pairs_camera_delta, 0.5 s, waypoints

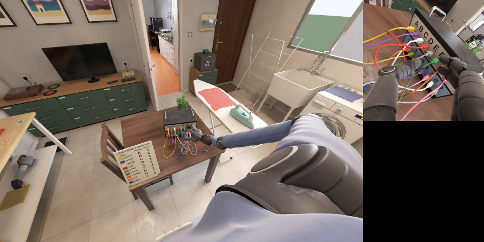R 33 97 1114, -63 -15 76, 47 -85 22, 43, tips 0 -18 176, 15 47 178, -15 48 178. Base. Camera 1738, 0 -72 -69

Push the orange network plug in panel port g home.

position x=+0 y=-5 z=+4 rotation rx=+0.1 ry=-0.3 rz=-0.2 grip=+5 thumb thumb_x=+0 thumb_y=+0 thumb_z=+0 index index_x=+0 index_y=+0 index_z=+0 middle middle_x=+0 middle_y=+10 middle_z=+1 | base forward=+0 left=+0 turn_left=+0.0
